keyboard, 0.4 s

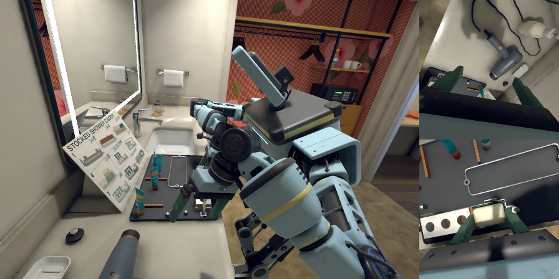R 8 489 758, -41 91 -4, -9 0 100, 67. L -4 359 350, -41 91 -6, -78 -38 -49, 110. Base. Camera 567, 3 41 91, 100 -8 0

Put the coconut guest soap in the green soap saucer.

R> f10 x11
